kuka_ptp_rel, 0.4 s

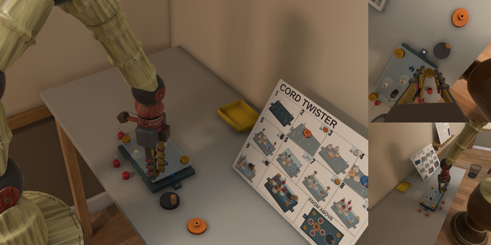R joints -19 7 39 109 0 24 68, 444 142 68, 1 0 -100, -76 -65 -1, 24. Torso joints 247. Base. Camera 42 -740 1034, 38 67 -64, 87 -50 -1

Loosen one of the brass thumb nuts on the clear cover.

PTP_REL {A1 0.00, A2 -0.08, A3 0.09, A4 -0.04, A5 0.15, A6 0.06, A7 -46.62}
GRIP(0.3)
